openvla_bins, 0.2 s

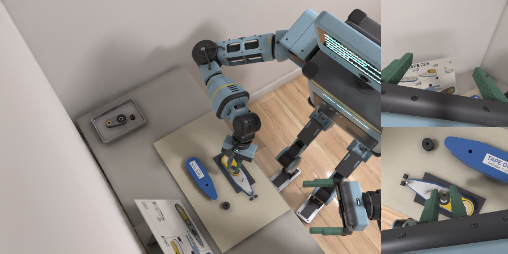R 155 147 1443, -15 75 65, -92 -33 18, 20. L 297 196 979, -100 3 8, 2 -83 55, 110. Base. Camera 1444, -2 -46 -89

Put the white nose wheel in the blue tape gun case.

155 156 116 128 115 101 0 128 128 128 128 128 128 255 128 128 128
